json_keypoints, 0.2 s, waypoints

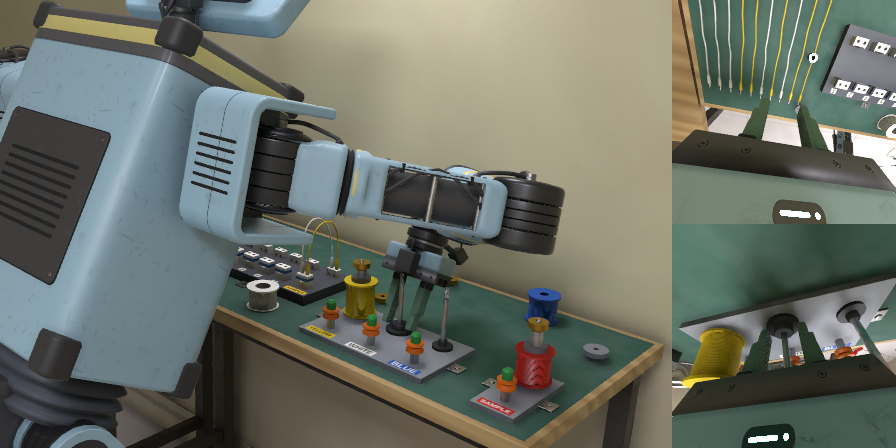R 390 -218 30, -42 0 -91, 1 -100 0, 38. L 360 365 161, -1 0 -100, 0 -100 0, 39. Base. Camera -642 -1011 605, 70 64 -30, 68 -73 3
{"right": {"points": [440.9, -217.5, 139.0, 390.2, -189.1, 30.1, 390.8, -246.9, 30.1]}, "left": {"points": [360.7, 364.2, 280.6, 360.1, 334.9, 160.5, 360.0, 394.4, 160.7]}, "base": [0.0, 0.0, 0.000]}

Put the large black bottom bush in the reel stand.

{"right": {"points": [440.8, -217.7, 149.0, 390.1, -189.1, 40.2, 390.8, -246.9, 40.0]}, "left": {"points": [359.4, 365.2, 279.8, 359.4, 335.4, 159.8, 359.4, 394.8, 159.8]}, "base": [0.0, -0.1, 0.000]}
